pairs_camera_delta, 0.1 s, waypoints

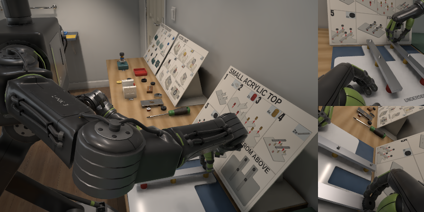R 143 176 706, 1 88 48, 3 -48 88, 18, tips 11 31 124, 25 62 126, 6 66 125, -10 40 58, -21 40 53. L -100 146 824, 17 94 -28, -97 12 -20, 20, tips 15 -29 124, 24 -64 125, 6 -65 125, -10 -40 66, -21 -39 60. Base. Camera 544, 0 -88 -47

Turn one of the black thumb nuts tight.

R: position x=+2 y=-1 z=-1 rotation rx=+0.1 ry=+15.6 rz=+7.6 grip=-15 thumb thumb_x=+10 thumb_y=+19 thumb_z=-6 index index_x=-3 index_y=-11 index_z=-4 middle middle_x=-1 middle_y=-12 middle_z=-5 ring ring_x=+0 ring_y=+1 ring_z=-2 little little_x=+0 little_y=+0 little_z=-1 | L: position x=+0 y=+5 z=+3 rotation rx=+0.3 ry=-0.3 rz=+0.6 grip=+3 thumb thumb_x=+0 thumb_y=+0 thumb_z=+0 index index_x=+0 index_y=+0 index_z=+0 middle middle_x=-1 middle_y=-3 middle_z=+2 ring ring_x=+0 ring_y=+0 ring_z=-1 little little_x=+0 little_y=+0 little_z=+1 | base forward=+0 left=+0 turn_left=+0.0
